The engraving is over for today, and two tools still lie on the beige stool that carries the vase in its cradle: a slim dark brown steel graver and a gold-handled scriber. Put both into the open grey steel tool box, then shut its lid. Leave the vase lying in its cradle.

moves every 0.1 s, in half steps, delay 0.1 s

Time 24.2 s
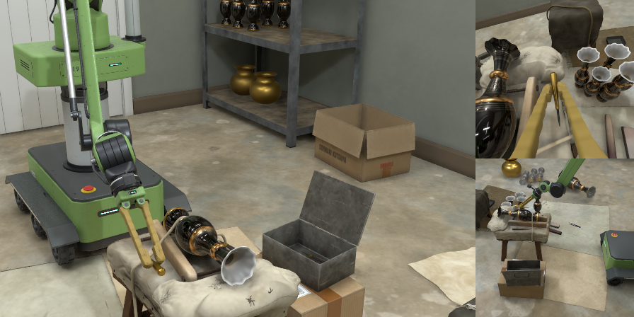C521 R458662522539570440416500446010e407512634

R499496502
hold
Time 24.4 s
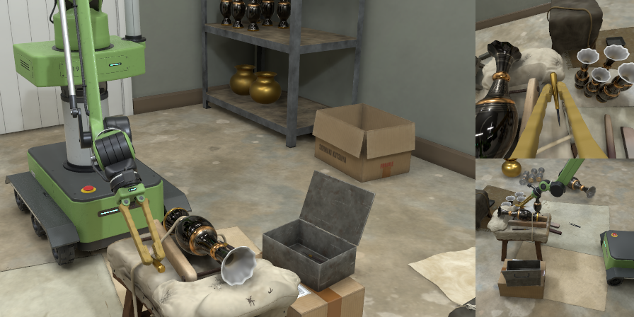C521 R458661522539570440416500446010e407511635

hold
R505474504497498497500
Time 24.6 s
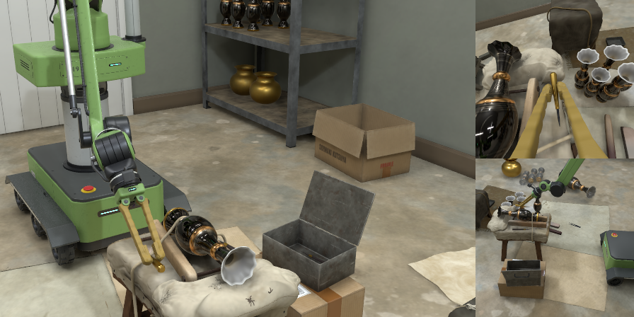C521 R458661522539569440416500446010e407510635

R509448511491496495500
R519424524488492492500
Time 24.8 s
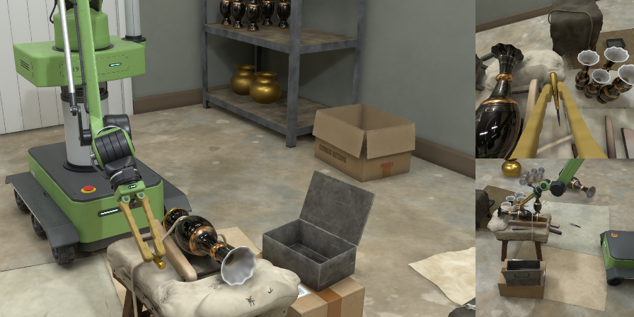C521 R459658523541568439417500445010e407509635

R531414535488486489500
R543416551489478491500
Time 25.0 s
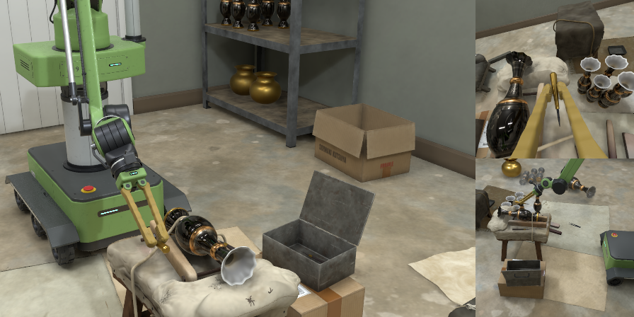C521 R462649526545564437419500442010e407503637

R555434564491472492500
R565456575492468493500
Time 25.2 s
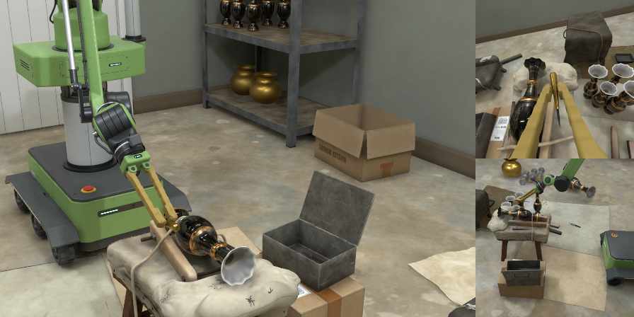C521 R467641532552561439424500435010e407496640

R568476580494464495500
R570494584497462497500
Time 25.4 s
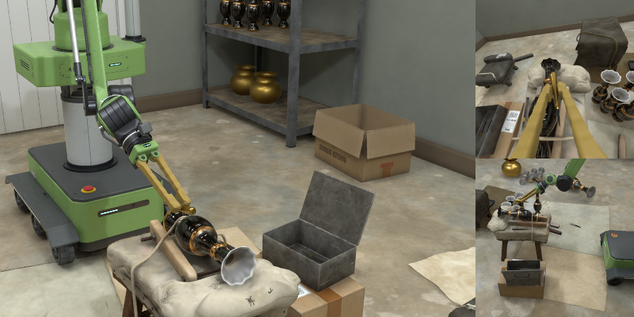C521 R474637540560558444432499427010e408492642

R570504587500464500500
R570512587500464503500
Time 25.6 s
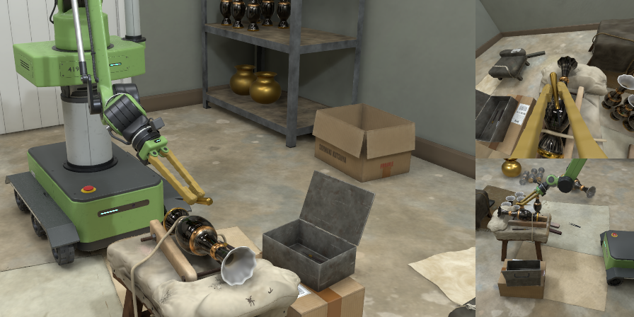C521 R482637550567557452443499418010e410491644

R568516586499464507500
R568524583497466513500
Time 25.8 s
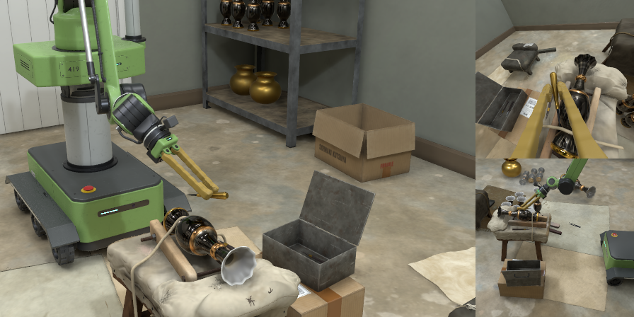C521 R489639559571558461454497411010e413491645

R567530582494468516500
R562536581491470519500
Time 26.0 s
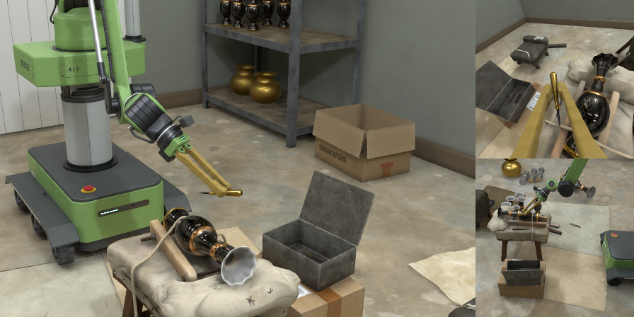C521 R495641566572561467462494408010e418491647

R561538579492472522500
R561540577490474523500
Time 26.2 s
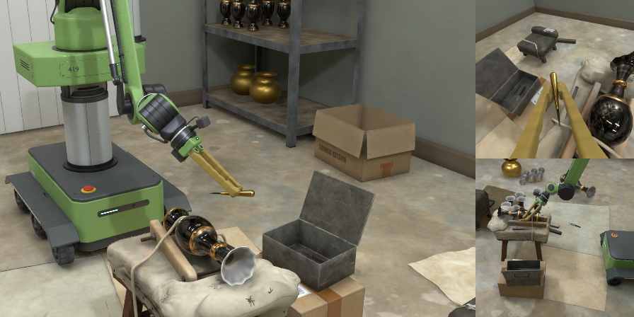C521 R503646577571566474476487404010e423492649

R559544575489476525500
R558544574489476525500
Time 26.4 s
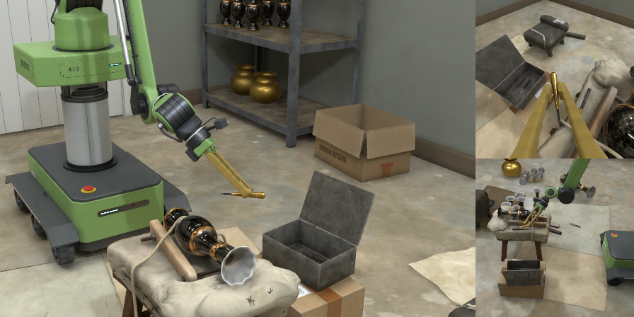C521 R510651585567571478487482403010e429493652

R558544574488476526500
R556542573488476526500
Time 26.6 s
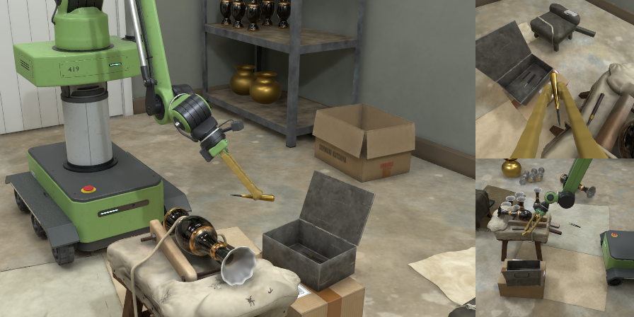C521 R515655591563575479495478403010e436495655

R559542572488476526500
R559544572489476525500
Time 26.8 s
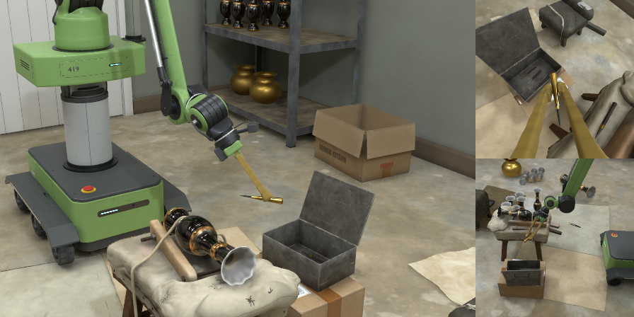C521 R521660599557580481506473404010e442496660

R556542573489476525500
R556542573488476526500
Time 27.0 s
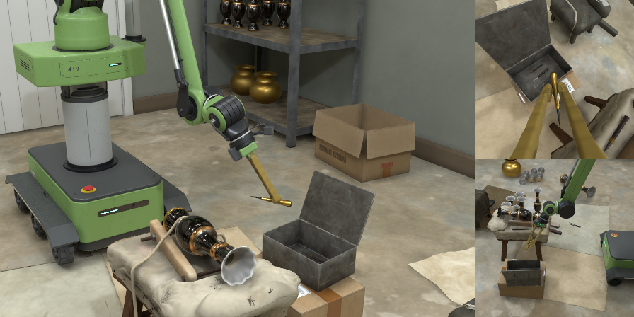C521 R529666609549585482520469407010e449499664

R555544571488476526500
R548552560489476525500
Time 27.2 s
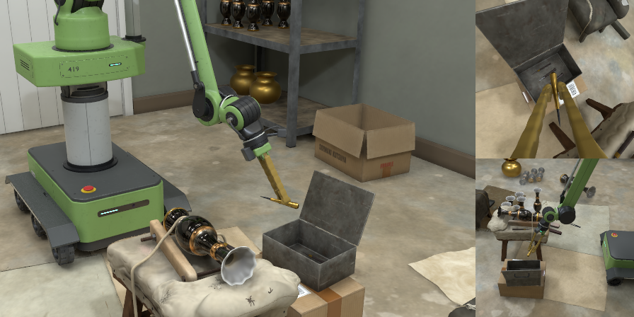C521 R535671617542589482532467411010e456501670

R537560548487476524500
R525574532487476524500
